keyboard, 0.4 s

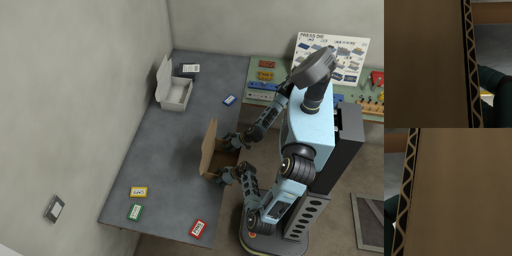R 99 1420 961, -67 70 22, -31 0 -95, 44, tips 19 -28 130, 19 32 130, -19 17 130, -19 -25 130. L 40 1430 752, -66 73 20, -29 0 -96, 4, tips 19 13 128, 19 -8 126, -19 -8 129, -19 12 129. Base. Camera 1462, -5 79 61, 100 6 0

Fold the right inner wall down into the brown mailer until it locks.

R> f1 w2 x24 thumb 0 8 -1 index 0 -10 -2 middle 0 -10 -3 ring 0 10 -2 L> x4 ring 0 1 1
